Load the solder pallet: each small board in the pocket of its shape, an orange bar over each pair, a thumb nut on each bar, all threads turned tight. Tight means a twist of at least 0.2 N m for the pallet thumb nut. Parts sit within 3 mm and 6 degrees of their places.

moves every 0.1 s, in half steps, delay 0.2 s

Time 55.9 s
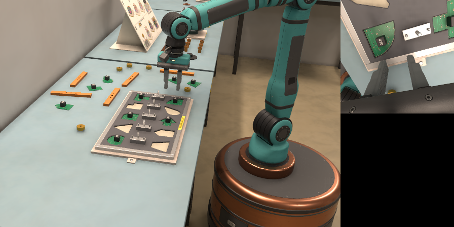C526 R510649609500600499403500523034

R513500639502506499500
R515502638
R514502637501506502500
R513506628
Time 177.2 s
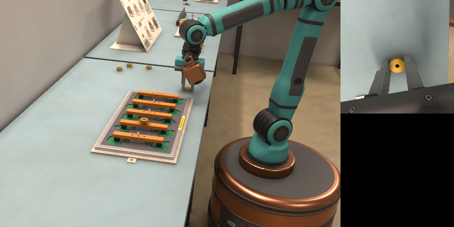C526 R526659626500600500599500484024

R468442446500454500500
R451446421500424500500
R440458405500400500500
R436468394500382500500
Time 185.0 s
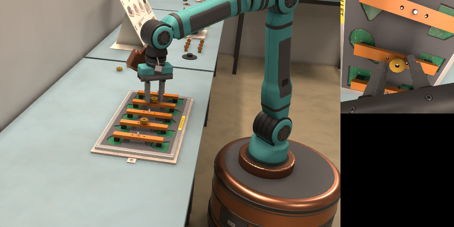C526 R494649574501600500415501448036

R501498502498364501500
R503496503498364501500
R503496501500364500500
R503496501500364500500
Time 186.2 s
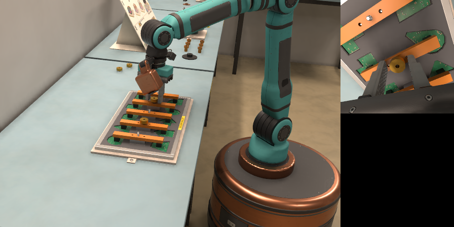C526 R494649574500600500599500485036

R503496501500364500500
R501496502500366500500
R501496502500366500500
R501498502500364500500
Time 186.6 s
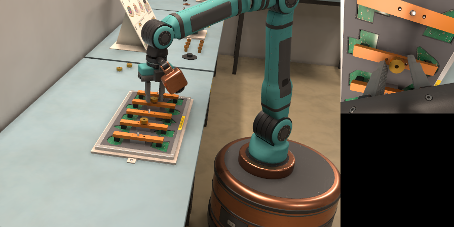C526 R494649574500600500586500551036

R503498501500364500500
R503498501502364499500
R503498501502364499500
R503496501502372499500
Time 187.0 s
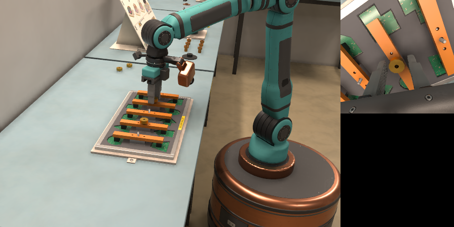C526 R494649574500600500516500599036

R501498502500408500500
R501496502500450500500
hold
hold
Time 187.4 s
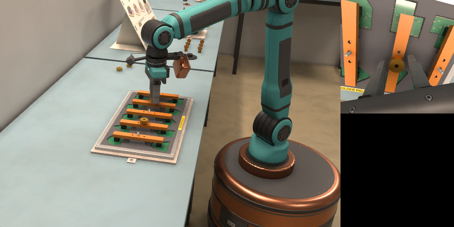C526 R494649574500600500467500594036

hold
hold
R503498501500500500464
hold
hold
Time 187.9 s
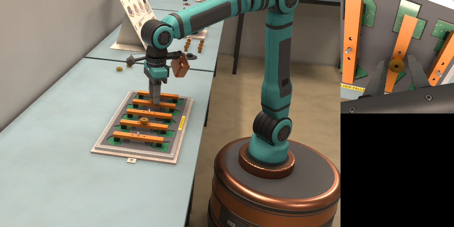C526 R494649574500600500466500594035

hold
R503498503500526500500
R503498503500568500500
R503498503500610500500
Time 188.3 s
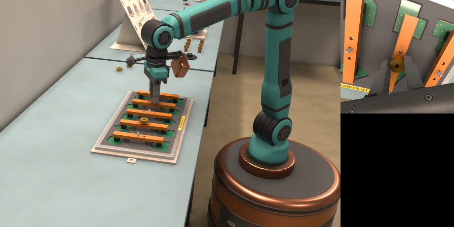C526 R494649574500600500468500595024

R503498503500634500500
R503498503500642500500
R503498503500644500500
R505498502500646500500
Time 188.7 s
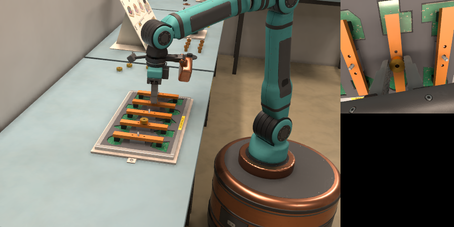C526 R494649574500600500525500597024

R505498502500646500500
R504498500500646500500
R504498500500644500500
R504498500500644500500
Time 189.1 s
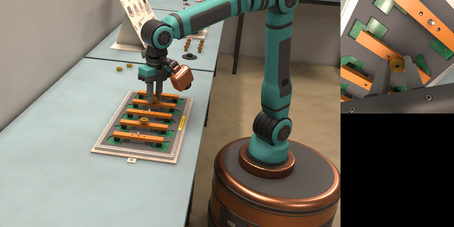C526 R494649574500600500588500547024

R504498500501646502500
R503498501500646500500
R503498501500646500500
R503498501500646500500
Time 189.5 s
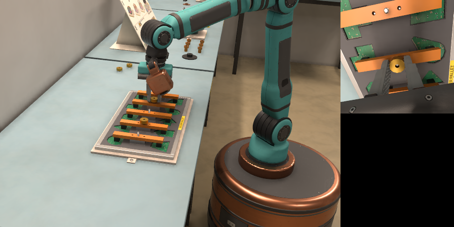C526 R494649574500600500595500467024

R502498499501644502500
R502498499501644502500
R502498499501644502500
R502498499500646500500
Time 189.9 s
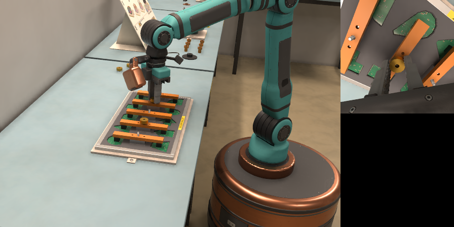C526 R494649574500600500540500408024

R502498499500646500500
R500498500500646500500
R501498502500644500500
R501498502500644500500
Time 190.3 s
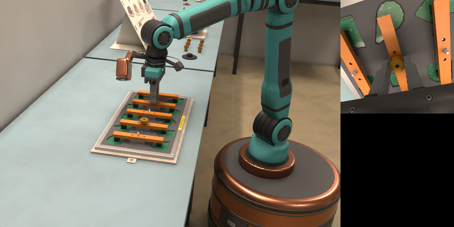C526 R494649574500600500459500409024

R501498502500644500500
R501498502500646500500
R501498502500646500500
R501498502500644500500
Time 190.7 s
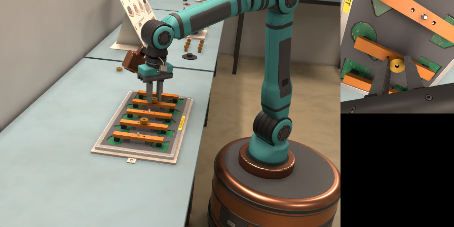C526 R494649574500600500405500468024

R501498502500644500500
R501498504500624500500
R501498504500588500500
R501498504500550500512
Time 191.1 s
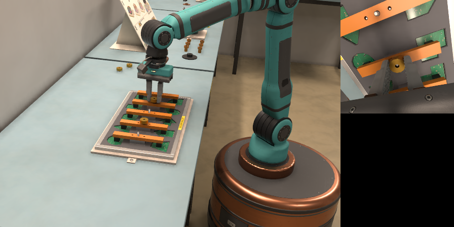C526 R494649574500600500412500547024

hold
hold
hold
R503496501500478500500
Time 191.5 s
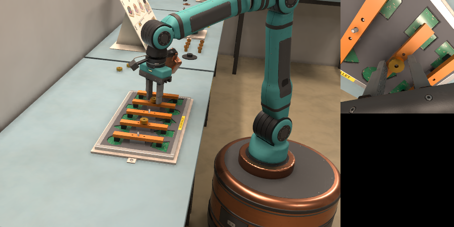C526 R493650574500600500430500571036

R502496499500436500500
R502496499500396500500
R503498501500374500500
R503498501500366500500
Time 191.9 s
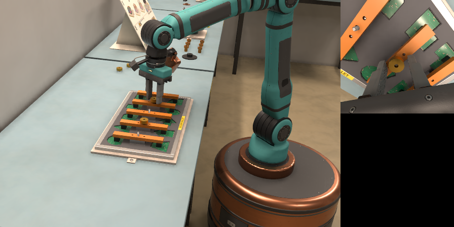C526 R493649574500600500413500550036

R503498501500364500500
R503496501500364500500
R503496501500364500500
R503496501500364500500
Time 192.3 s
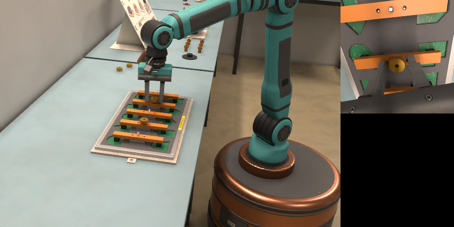C526 R494650574500600500401500484036

R503498501498364501500
R503498501498364501500
R503498501498366501500
R503496501500366500500
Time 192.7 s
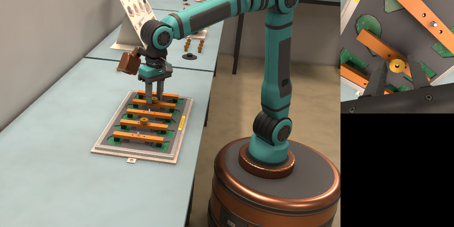C526 R494650574500600500441501419036

R503496501500364500500
R501496502500364500500
R501498504498364501500
R501498504498364501500
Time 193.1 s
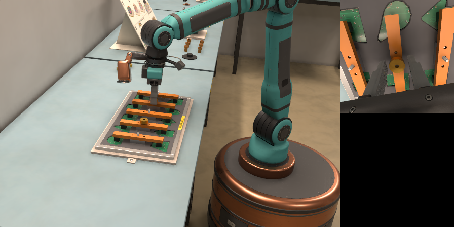C526 R494650574500600501515501401036

R503498503500364500500
R503496501500364500500
R503496501499364498500
R501496502499366498500
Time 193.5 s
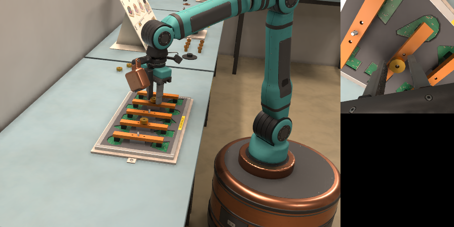C526 R494650574499600500586501448036

R501498502499366498500
R501498502500364500500
R503498501500364500500
R503496501500364500500
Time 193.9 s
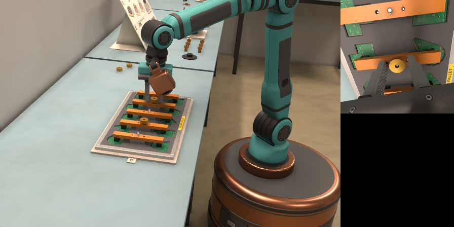C526 R494650574500600500599500514036

R503496501500364500500
R503496501500364500500
R501498502500364500500
R501498502500366500500
